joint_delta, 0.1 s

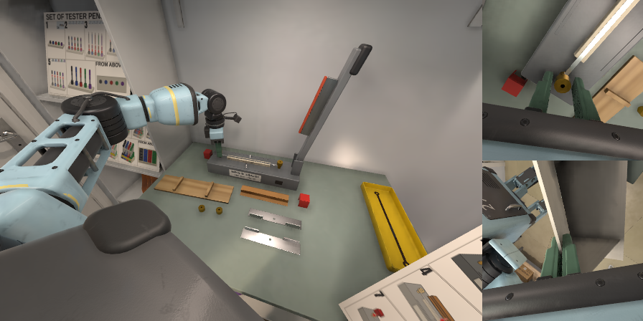R joints 154 65 -111 107 -40 107 -8, 353 -311 281, -41 28 -87, 72 -49 -50, 3. L joints 123 59 -104 77 96 -83 152, 559 453 88, 2 -1 -100, -72 -70 0, 29. Torso joints 426. Base. Head 37 39. Camera 173 51 486, 62 46 -63, 60 -80 0

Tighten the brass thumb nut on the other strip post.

R500499500498503501500498 L500500500500500500500471 B500500500 E500500
